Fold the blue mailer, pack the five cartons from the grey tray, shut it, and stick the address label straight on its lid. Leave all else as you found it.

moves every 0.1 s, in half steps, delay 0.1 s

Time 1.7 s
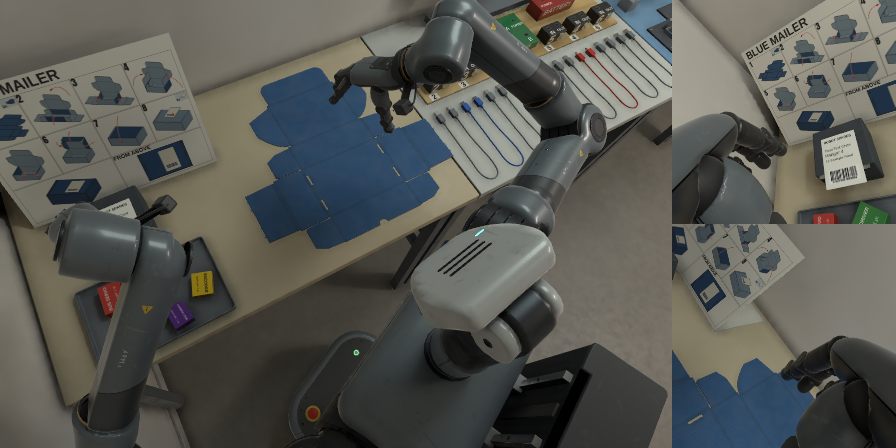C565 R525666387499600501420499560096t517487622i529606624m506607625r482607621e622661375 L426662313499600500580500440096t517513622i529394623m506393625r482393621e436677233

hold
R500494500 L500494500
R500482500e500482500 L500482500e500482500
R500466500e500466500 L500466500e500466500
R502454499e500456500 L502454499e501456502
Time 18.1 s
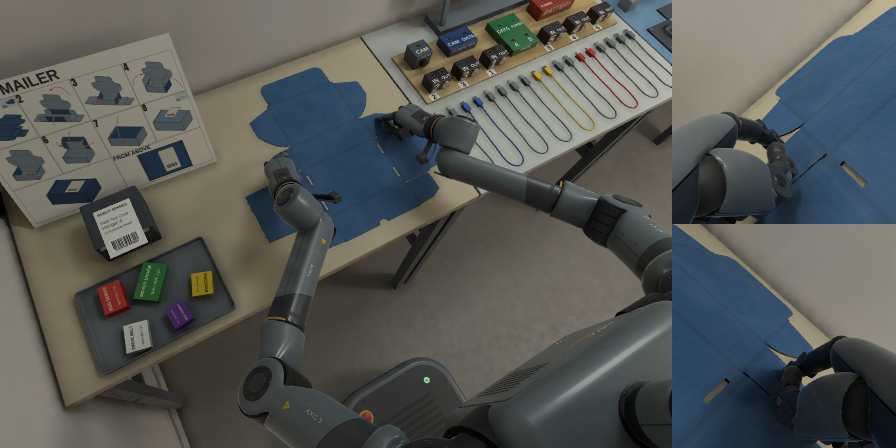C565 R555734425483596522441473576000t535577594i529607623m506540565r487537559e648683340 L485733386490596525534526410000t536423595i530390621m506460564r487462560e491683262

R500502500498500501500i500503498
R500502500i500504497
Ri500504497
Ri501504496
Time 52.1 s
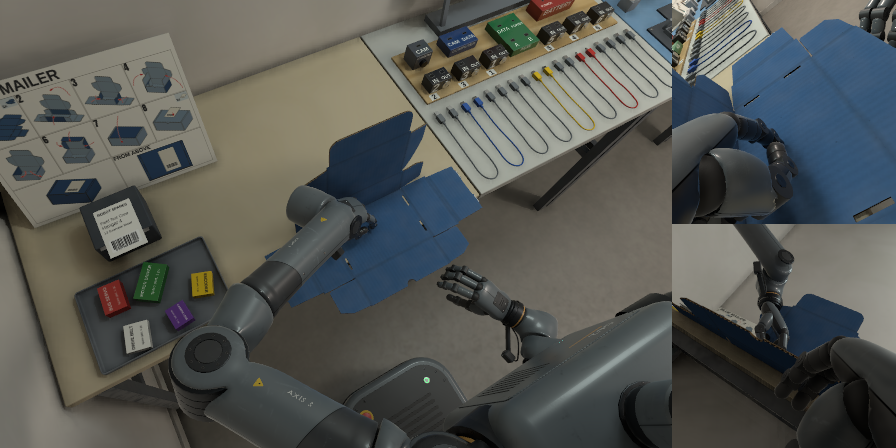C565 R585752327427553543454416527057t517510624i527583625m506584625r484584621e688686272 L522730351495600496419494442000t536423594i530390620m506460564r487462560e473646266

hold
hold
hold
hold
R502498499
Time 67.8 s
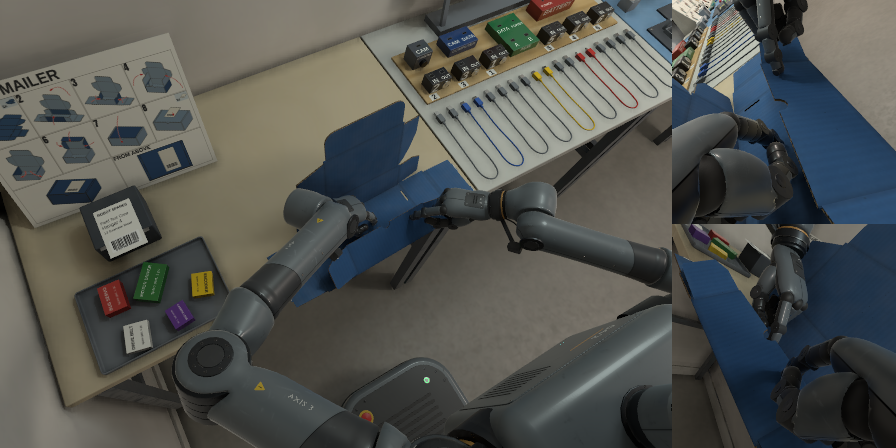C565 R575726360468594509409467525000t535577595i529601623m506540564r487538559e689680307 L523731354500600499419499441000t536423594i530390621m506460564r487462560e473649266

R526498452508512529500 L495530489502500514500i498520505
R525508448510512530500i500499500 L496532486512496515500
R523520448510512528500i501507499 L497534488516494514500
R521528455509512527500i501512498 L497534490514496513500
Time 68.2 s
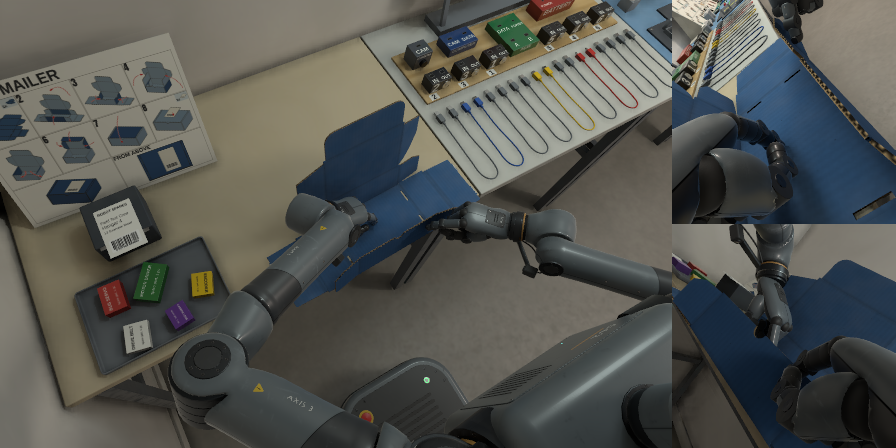C565 R580725351450584518420447527000t535577595i528592625m506540564r487538559e696677291 L523731353498600507420502440000t536423594i529391621m506460564r487462560e472647264

R514524474507508517500i501511497 L496532493505498511500i498518504
Ri501509497 L495530495497500511500i498517504
Ri501507497 Li499516504
Li499515504
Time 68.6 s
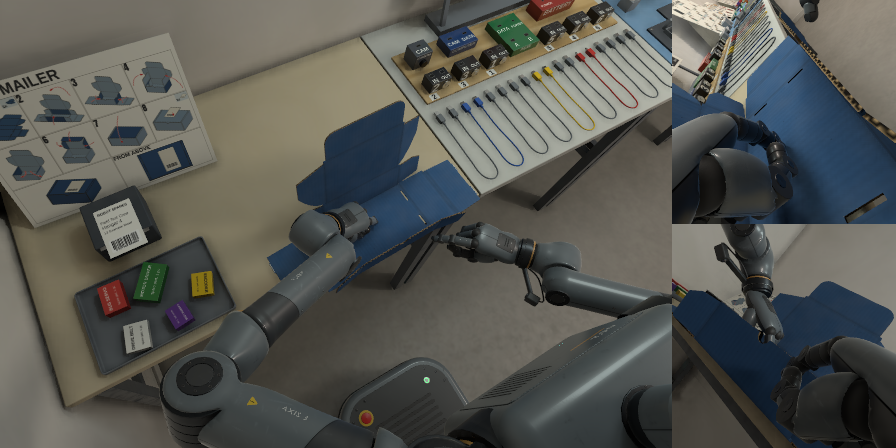C565 R583728344440576525429435528000t535577595i529606622m506540564r487538559e699674284 L524732353496598518422508438000t536423594i529393622m506460564r487462560e470649259

hold
hold
R497504505
R498506507
Li499515503
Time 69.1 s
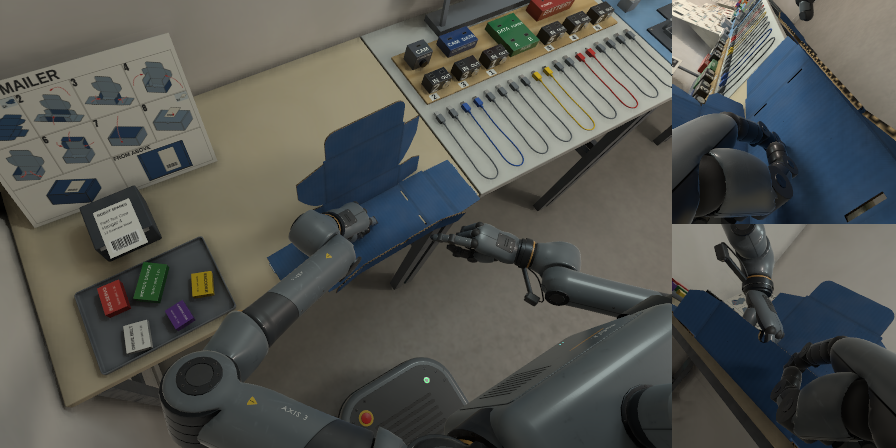C565 R582728344440576525429436528000t535577595i530610620m506540564r487538559e698674284 L524732353496598518421508439000t536423594i529393622m506460564r487462560e470649259

Li499514503
hold
Li499512503
R509504510497496497500 Li499511503
R530508525495484489500
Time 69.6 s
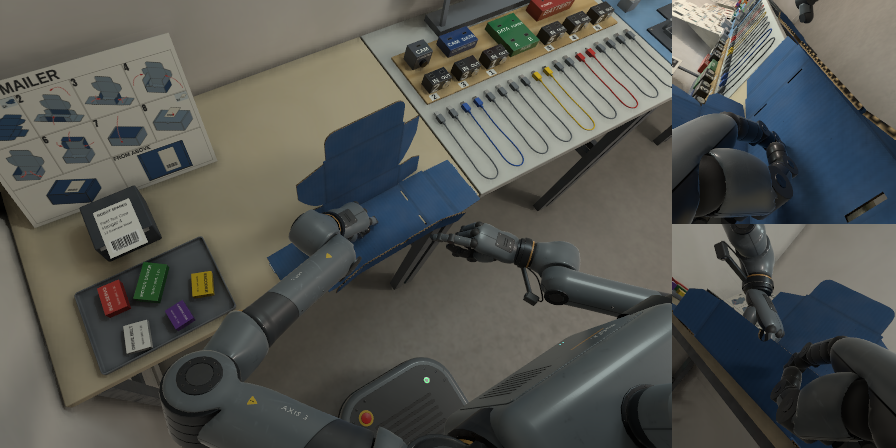C565 R582729345440576525429436528000t535577595i530610620m506540564r487538559e698674284 L524732353496598518421508439000t536423594i529393622m506460564r487462560e470649259

R550512538495476483500 Li499511503
R559512544495474481500
R561510544494476479500 Li499511502
R563504543496478478500 Li499510502
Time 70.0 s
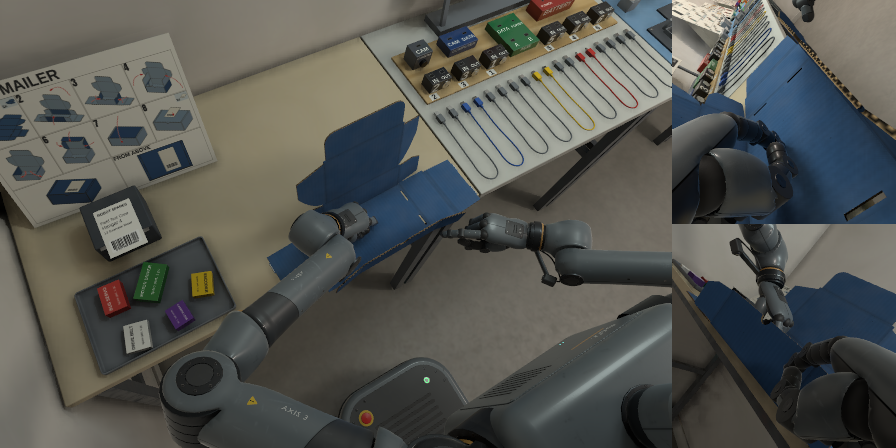C565 R592730350446583514419444518000t535577595i530610620m506540564r487538559e702653309 L523732353496598518421508439000t536423594i529392622m506460564r487462560e470649259

R565500543496478476500
R564494545495480474500 Li499510503
R557488551497482472500
R544480557497484472500
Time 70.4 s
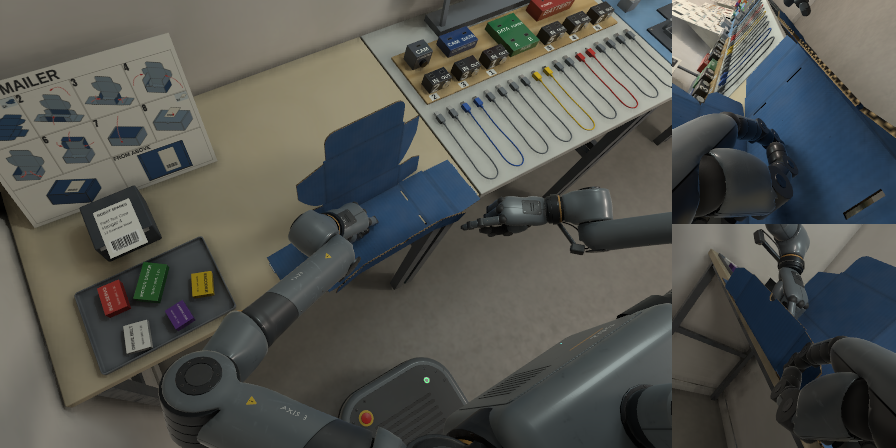C565 R606730359460592504408460505000t535577595i530610620m506540564r487538559e697632324 L523732353496598518421508439000t536423594i529391620m506460564r487462560e470649259

R522486544496490476500
R486508510496496486500
R458526482
R447532471 Li499510504
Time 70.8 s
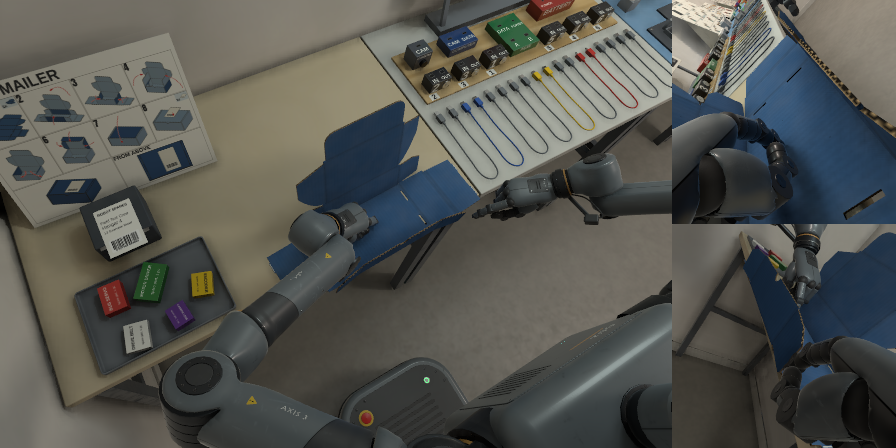C565 R611728366476597500403476499000t535577595i530610620m506540564r487538559e694629327 L523732353496598518421508439000t536423594i529391620m506460564r487462560e470649259

R453526488
R469514525500498500500
R477504554500492500500
R473498561498484501500 Li499510503
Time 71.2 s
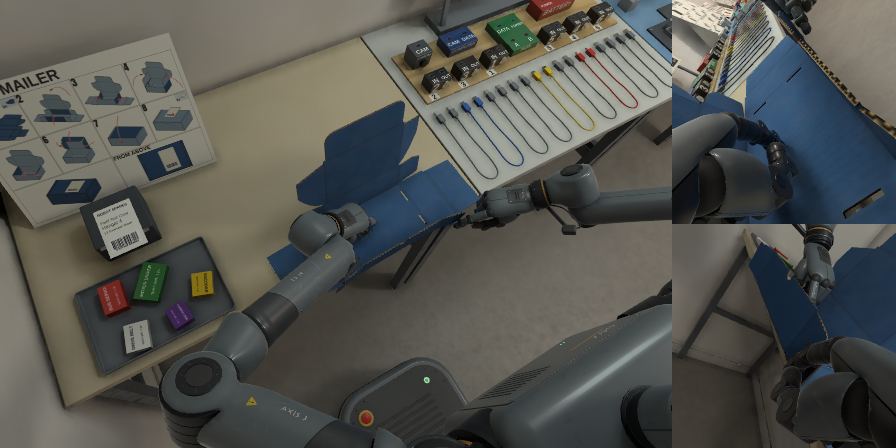C565 R602733364476597500403476498000t535577595i530610620m506540564r487538559e692636330 L523732353496598518421508439000t536423594i529391621m506460564r487462560e470649259

R466496557498478501500
R455496549500476500500i500500501
R447496541500476500500
R442498530498476499500 Li499509502
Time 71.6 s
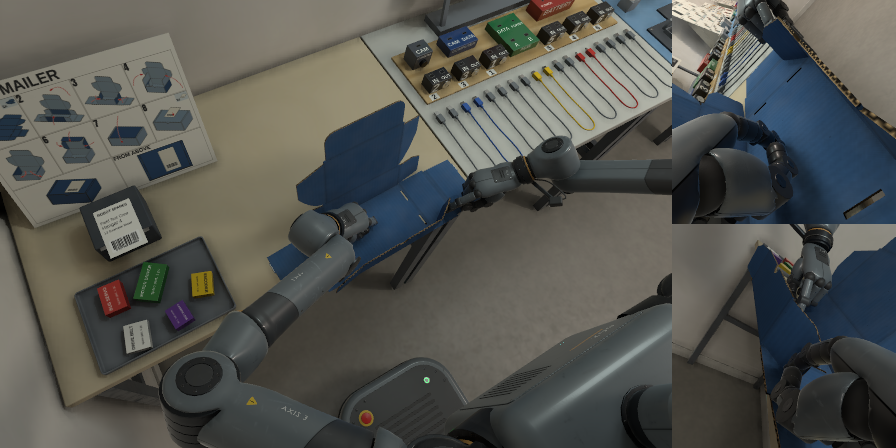C565 R595732375476597496404476483000t535577595i529610621m506540564r487538559e684642339 L523732353496598518421508439000t536423594i529391621m506460564r487462560e470649259

R438500517495474497500 Li499508502
R437504504495474497500i500502499
R439508489495476497500
R448510475495482497500
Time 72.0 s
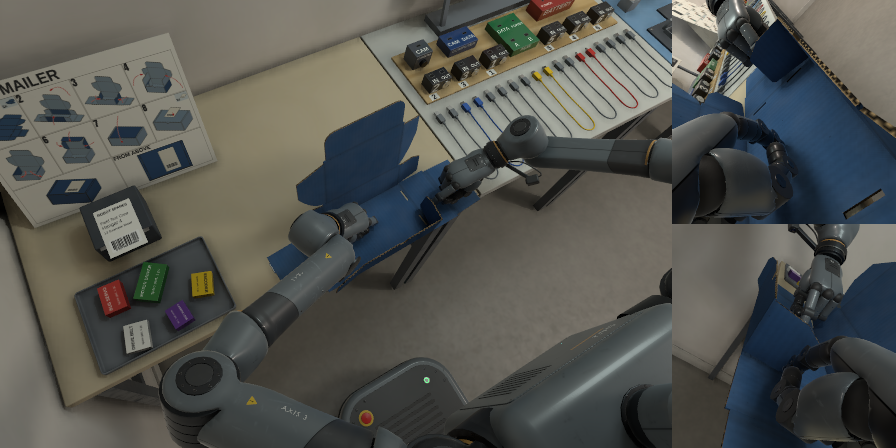C565 R582731378479597489409477465000t535577595i529609622m506540564r487538559e672648348 L523732353496598518421508439000t536423594i529391621m506460564r487462560e470649259

R461508461495488497500i500502499
R478508450495494497500
R488506456
R496504478i500501499 Li499508503
